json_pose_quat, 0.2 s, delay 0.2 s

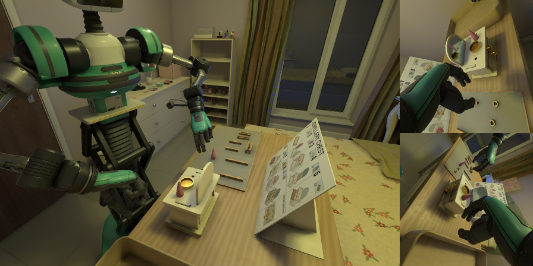R 489 -239 182, 39 12 -91, -11 99 9, 24, tips 15 27 125, 23 66 125, 6 66 125, -10 41 66, -21 39 59. L 423 119 164, 12 10 -99, -71 71 -1, 36, tips 15 -22 124, 24 -73 126, 6 -72 125, -10 -40 66, -22 -39 60. Base. Camera 840 -406 575, -55 69 -46, 78 62 -1
{"right": {"position": [0.489, -0.239, 0.182], "rotation": [0.201, -0.043, 0.977, 0.054], "gripper": 0.024, "thumb": [0.015, 0.027, 0.125], "index": [0.023, 0.066, 0.125], "middle": [0.006, 0.066, 0.125], "ring": [-0.010, 0.041, 0.066], "little": [-0.021, 0.039, 0.059]}, "left": {"position": [0.423, 0.119, 0.164], "rotation": [0.077, -0.382, 0.921, 0.024], "gripper": 0.036, "thumb": [0.015, -0.022, 0.124], "index": [0.024, -0.073, 0.126], "middle": [0.006, -0.072, 0.125], "ring": [-0.010, -0.040, 0.066], "little": [-0.022, -0.039, 0.060]}, "base": [0.000, 0.000, 0.000]}

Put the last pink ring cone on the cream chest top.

{"right": {"gripper": 0.025, "thumb": [0.015, 0.027, 0.124]}, "left": {"position": [0.399, 0.212, 0.131], "rotation": [0.066, -0.482, 0.873, 0.036], "thumb": [0.015, -0.022, 0.125], "ring": [-0.010, -0.040, 0.065], "little": [-0.021, -0.039, 0.060]}}
